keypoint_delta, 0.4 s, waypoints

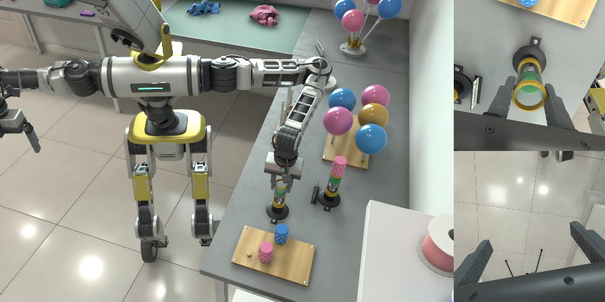R -598 711 744, 0 100 0, 100 0 3, 110. L 167 902 760, 0 100 0, -96 0 29, 39. Base. Camera 1030, 0 70 72, 100 1 0

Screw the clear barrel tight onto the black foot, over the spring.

R500500500 L500500500537500532463500468 B500500500
